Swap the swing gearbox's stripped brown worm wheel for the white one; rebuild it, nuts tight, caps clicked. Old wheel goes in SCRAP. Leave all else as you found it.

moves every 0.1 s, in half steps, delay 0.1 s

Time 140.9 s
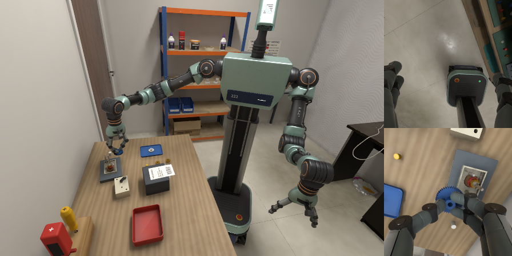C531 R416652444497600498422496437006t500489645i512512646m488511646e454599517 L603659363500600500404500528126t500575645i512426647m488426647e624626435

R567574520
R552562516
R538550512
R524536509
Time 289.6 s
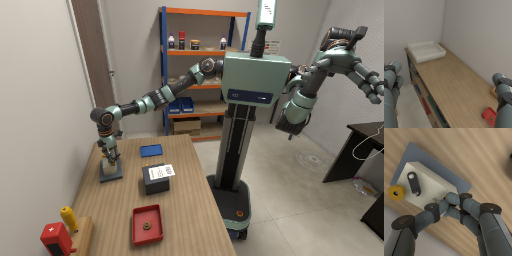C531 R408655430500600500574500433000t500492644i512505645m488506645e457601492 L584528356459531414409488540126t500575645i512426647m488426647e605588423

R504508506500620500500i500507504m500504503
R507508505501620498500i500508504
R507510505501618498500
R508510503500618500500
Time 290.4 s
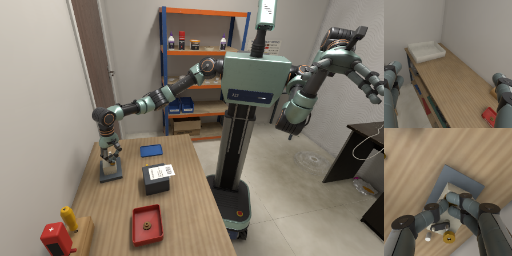C531 R409654430500600500424500435000t500492644i512506646m488507646e457601493 L584528357459531414409488540126t500575645i512426647m488426647e605588423

R504510499500618500500
R503510499500620500500
R503510499500620500500
R501510498501620498500
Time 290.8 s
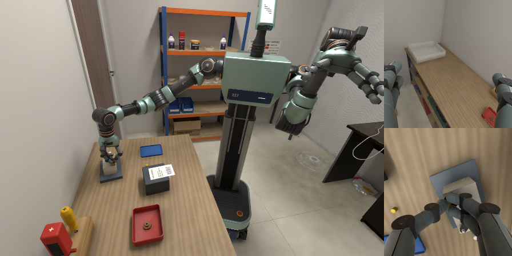C531 R410654429499600500401499514000t500492644i512506646m488507646e458601493 L584528356459531414409488540126t500575645i512426647m488426647e605588423

R501510498501624498500
R500510500501624498500
R500508500500626500500
R499500502500624500500
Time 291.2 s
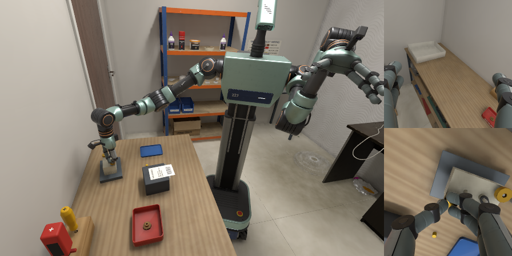C531 R409654428500600500448500585000t500492644i512506646m488507646e458601491 L584528356459531414409488540126t500575645i512426647m488426647e605588423

R499494502500598500500
R503492503500512500500i500499498m500498498
R507494505500428500500i500496496m500495497
R506494506500384500500m500497498
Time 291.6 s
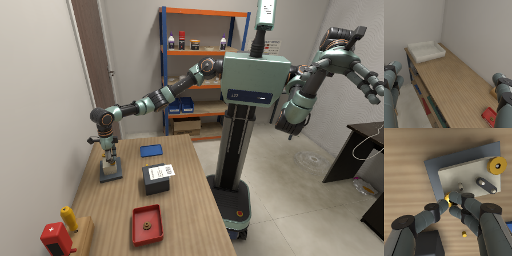C531 R409654428500600500462500593000t500492644i512507646m488507646e458601491 L583528356459531414409488540126t500575645i512426647m488426647e605588423

R506496506500376500500i500499499
R506496506500376500500i500501501
R504496506500378500500
R504496506500378500500
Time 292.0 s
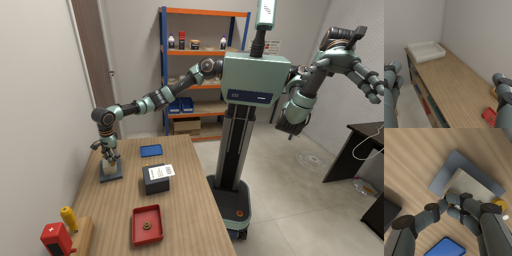C531 R410654429500600500404500529000t500492644i512506645m488506645e457601493 L583528356459531414409488540126t500575645i512426647m488426647e605588423

R504498508500380500500
R502498507500382500500
R500498506500384500500
R501496504500384500500
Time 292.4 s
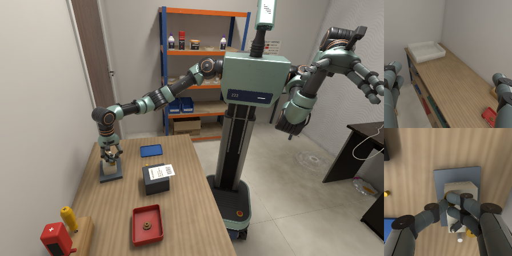C531 R409654430500600500415500447000t500492644i512506645m488506645e457601494 L583528356459531414409488540126t500575645i512426647m488426647e605588423

R501496504500382500500
R499496504500382500500
R498498506500384500500
R497498503500384500500
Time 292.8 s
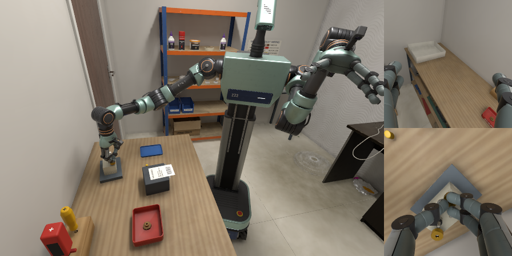C531 R409654430500600500484500401000t500492644i512506645m488506645e457601494 L583528356459531414409488540126t500575645i512426647m488426647e605588423

R497498501500384500500
R498496499500380500500
R500496500500384500500
R500498500500382500500
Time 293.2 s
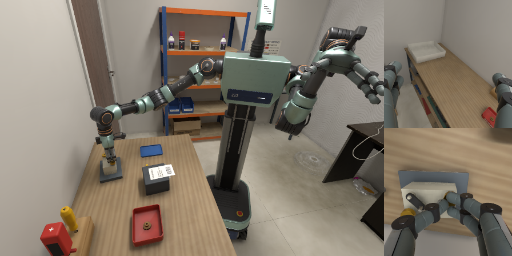C531 R408654430500600500563500423000t500492644i512506645m488506645e457600493 L583528356459531414409488540126t500575645i512426647m488426647e605588423

R501498498500382500500
R501496498499382502500
R503496499499382502500
R503498499500384500500
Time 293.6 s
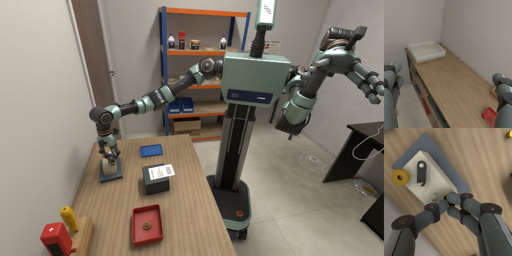C531 R407654429500600500600500496000t500492644i512506645m488506645e457600492 L583528356459531414409488540126t500575645i512426647m488426647e605588423

R505498498500382500500
R505498498500396500500
R504498499499440502500
hold
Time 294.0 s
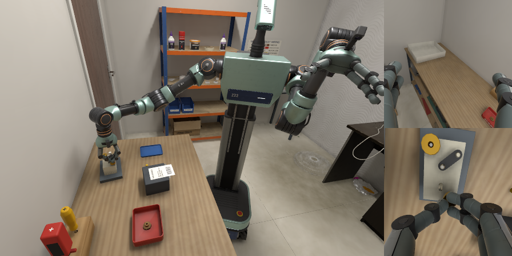C531 R408654428500600500580500560000t500492644i512506645m488506645e458600491 L583528356459531414409488540126t500575645i512426647m488426647e605588423

hold
hold
R501496503500500500500
R501500503500514500500
R501508504500560500500
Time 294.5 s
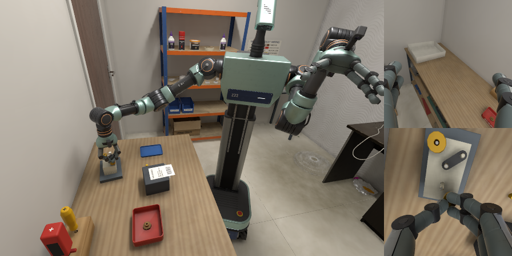C531 R407654429500600500579500561000t500492644i512506645m488506645e458600491 L583528356459531414409488540126t500575645i512426647m488426647e605588423

R502514507500600500500
R502508507500616500500
R502508507500620500500i500502501m500501501
R502508507500620500500t500501501i500504503m500502503
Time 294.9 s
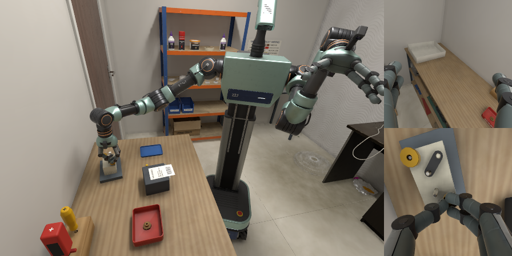C531 R407655429500600500600500496000t500492644i512504644m488505644e458601491 L584528357459530414409488540126t500575645i512426647m488426647e605588423

R502508507500616500500t500502501i500506504m500503504
R504508508501618498500i500507505m500504504
R504510506501618498500t500501500i500508504
R507510505501620498500t500500499i500509503m500505502
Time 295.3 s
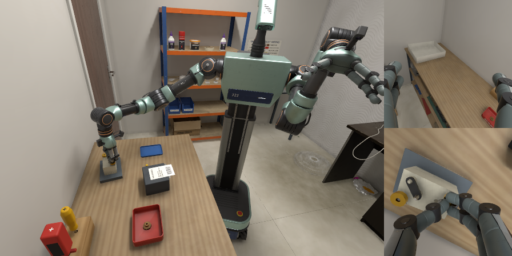C531 R408654430500600500563500423000t500493645i512505646m488506646e457601493 L584528357459531414409488540126t500575645i512426647m488426647e605588423

R507512505501620498500
R508512503501620498500
R508510503500618500500
R506510500500616500500
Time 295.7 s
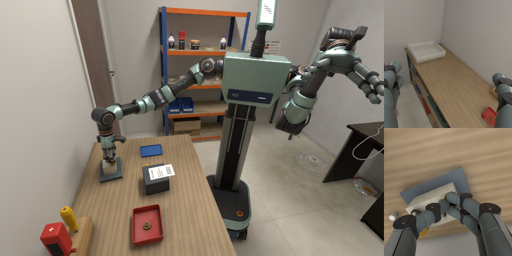C531 R409655431500600500484500401000t500493644i512506646m488506646e457601494 L584528357459531414409488540126t500575645i512426647m488426647e605588423

R506510500501620498500
R505510498501616498500
R505510498501618498500
R503510497500618500500
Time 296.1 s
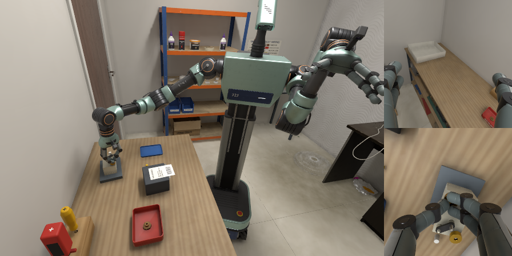C531 R409655430500600500416500446000t500493644i512506646m488506646e457601493 L584528357459531414409488540126t500575645i512426647m488426647e605588423

R503510497500620500500
R501510498500620500500
R501510498499622497500
R499510497499622497500
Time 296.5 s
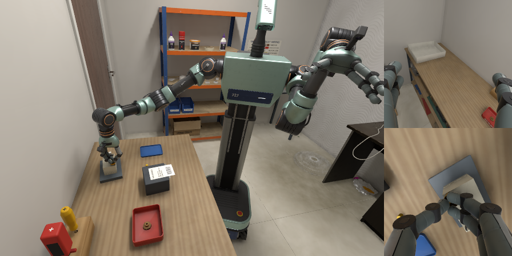C531 R410655429499600500404499529000t500493644i512507646m488506646e458601492 L584528357459531414409488540126t500575645i512426647m488426647e605588423

R498510499500626500500
R498506499500622500500
R497498501500620500500
R499492504500582500500
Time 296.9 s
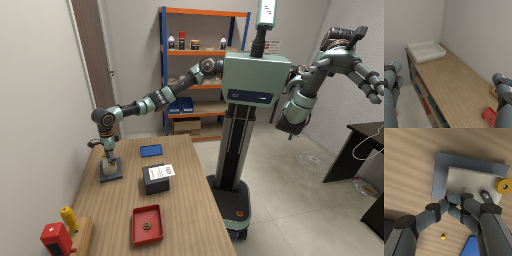C531 R409655428500600500462500592000t500493644i512508647m488507647e458601491 L584528356459531414409488540126t500575645i512426647m488426647e605588423

R502494505500494500500t500499500i500496498m500497498
R507494505500416500500i500490495
R509494505500382500500i500489494m500497498
R507494505500376500500i500497498
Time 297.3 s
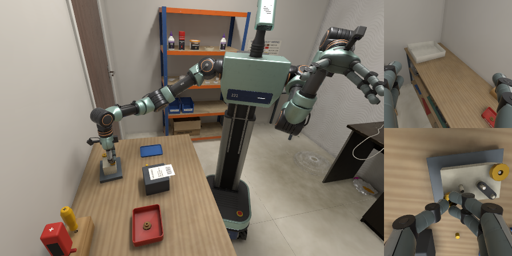C531 R409654428500600500449500586000t500493644i512505645m488506645e458601492 L583528356459531414409488540126t500575645i512426647m488426647e605588423

R504498506500374500500i500502501
R504498506500376500500i500503502
R504498508500380500500
R504496508500384500500
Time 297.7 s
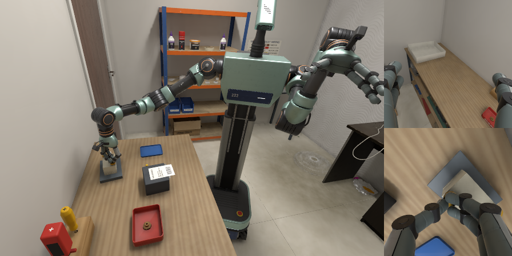C531 R409654429500600500401500513000t500492645i512505645m488506645e457601493 L583528356459531414409488540126t500575645i512426647m488426647e605588423

R502496507500384500500
R501496504500382500500
R501498504500382500500
R501498504500384500500
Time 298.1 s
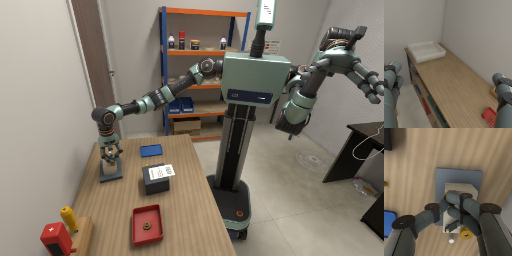C531 R409654430500600500424500434000t500492645i512506645m488506645e457601494 L583528356459531414409488540126t500575645i512426647m488426647e605588423

R498498506500384500500
R497496503500384500500
R497496501500382500500
R499496502500382500500
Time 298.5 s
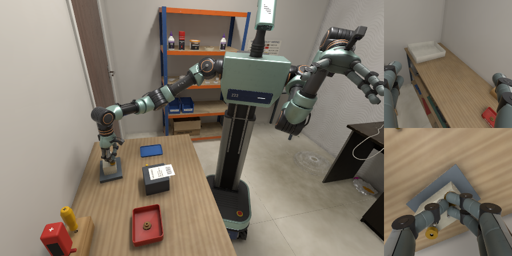C531 R408654430500600500498500400000t500492645i512506645m488506645e457601493 L583528356459531414409488540126t500575645i512426647m488426647e605588423

R499498502500380500500
R498498499500382500500
R501498498500384500500
R501496498500382500500
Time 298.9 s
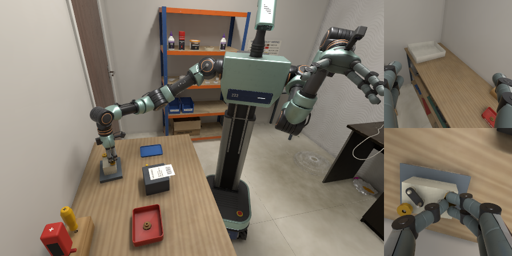C531 R407654430500600500574500432000t500492645i512506645m488506645e457600492 L583528356459531414409488540126t500575645i512426647m488426647e605588423

R501496498499382502500
R503496499499384502500
R503498499500382500500
R503500497500380500500
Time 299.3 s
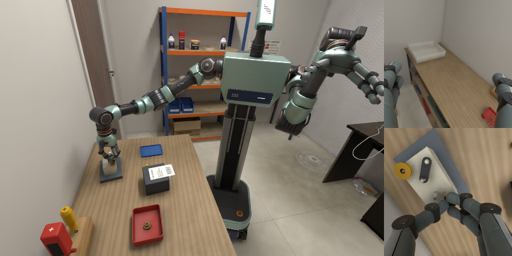C531 R407654429500600500599500510000t500492645i512506645m488506645e457600491 L583528356459531414409488540126t500575645i512426647m488426647e605588423

R505498498500402500500
R504498499500450500500
hold
hold
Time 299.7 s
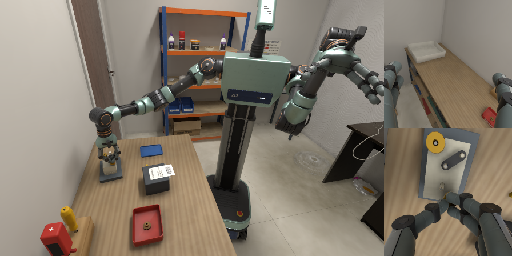C531 R407654428500600500579499561000t500492645i512506645m488506645e458600490 L583528356459531414409488540126t500575645i512426647m488426647e605588423

R503496503499500502500
hold
hold
R501496503
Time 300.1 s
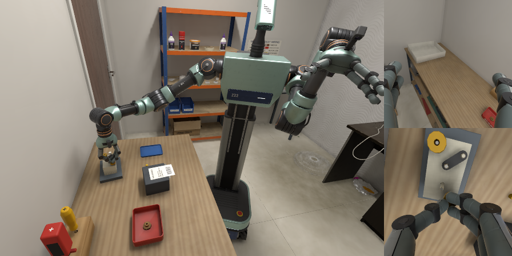C531 R408654429500600500579500561000t500492645i512506645m488506645e458601491 L583528356459531414409488540126t500575645i512426647m488426647e605588423

R501500503500522500500
R501508504500570500500
R502512507500606500500
R502508507500618500500
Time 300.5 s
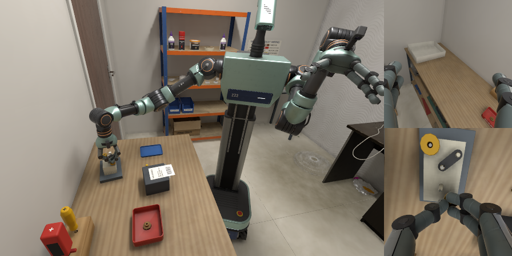C531 R407655429500600500594500534000t500492645i512505645m488506645e458601491 L584528356459531414409488540126t500575645i512426647m488426647e605588423

R502508507500620500500i500503501
R502508507500620500500i500505502m500501502
R504508508500620500500t500501500i500507503m500502503
R504508508500620500500i500508504
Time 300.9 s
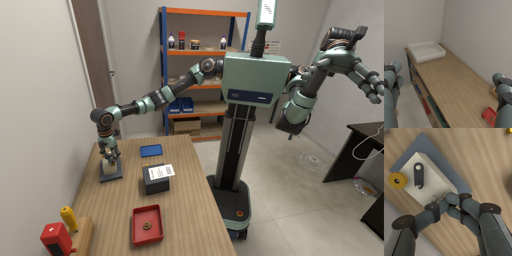C531 R407655430500600500587500451000t500492644i512505645m488506645e457601492 L584528357459531414409488540126t500575645i512426647m488426647e605588423

R504508506501618498500i500508504m500503503
R507508505501618498500i500508504m500504503
R507510505501616498500
R508510503501618498500
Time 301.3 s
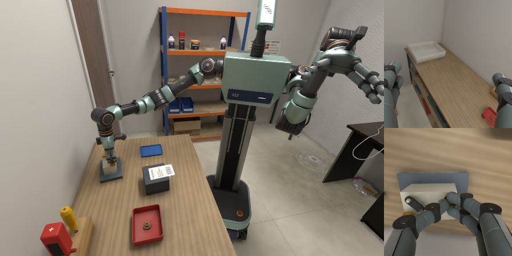C531 R408655430500600500521500402000t500493644i512507646m488506646e457601493 L584528357459531414409488540126t500575645i512426647m488426647e605588423

R508510503500618500500
R506512500500616500500
R506512500501618498500
R504510499501620498500
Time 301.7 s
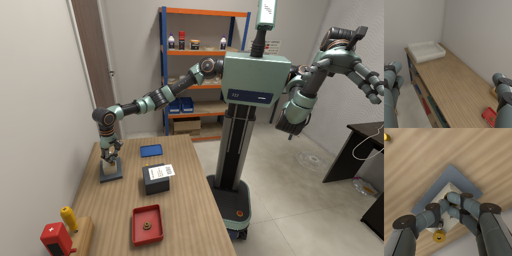C531 R409655430499600500441499419000t500493644i512507646m488506646e457601494 L584528357459531414409488540126t500575645i512426647m488426647e605588423

R505510498501616498500
R505510498500618500500
R503510499500618500500
R501510498499620497500
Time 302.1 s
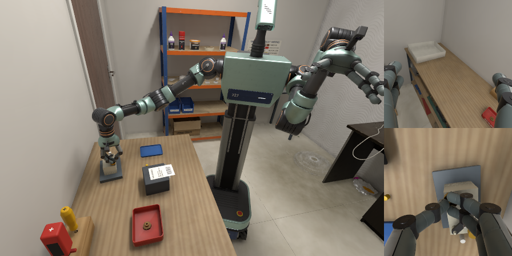C531 R410655429499600500400499492000t500493644i512507646m488506646e458602493 L584528357459531414409488540126t500575645i512426647m488426647e605588423

R501510498499620497500
R501512498500622500500
R498512499500624500500
R498506499501620498500
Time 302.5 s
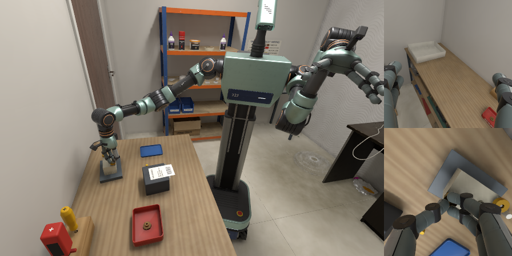C531 R409655428499600500429500570000t500493644i512507646m488506646e458601491 L584528357459531414409488540126t500575645i512426647m488426647e605588423

R497496501501622498500
R499494502500568500500i500498498m500500498
R503494503500472500500i500495496m500498496
R507494505500404500500i500491494m500498497
